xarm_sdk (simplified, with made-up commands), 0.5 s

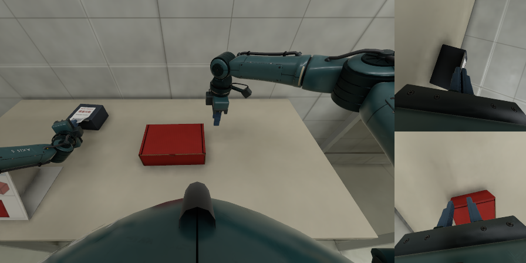R 546 -72 154, 0 2 -100, -100 -2 0, 30. L 594 539 82, 89 37 -26, 25 8 97, 2. Base. Head 0 48. Camera 108 0 568, 67 0 -74, 0 -100 0
right.set_servo_cartesian([545.6, -72.5, 153.6, 179.8, 1.0, -89.1])
right.set_gripper_position(236)
left.set_servo_cartesian([594.5, 539.1, 81.5, 105.0, -0.9, 112.4])
left.set_gripper_position(15)
base.move(0.0, 0.0, 0.0)
head.move(0.0, 48.0)

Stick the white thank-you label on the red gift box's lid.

right.set_servo_cartesian([545.9, -72.2, 153.5, 179.8, 1.0, -89.1])
left.set_servo_cartesian([580.3, 524.6, 145.0, 105.8, -0.2, 112.7])
left.set_gripper_position(0)
base.move(0.1, 0.3, 0.0)
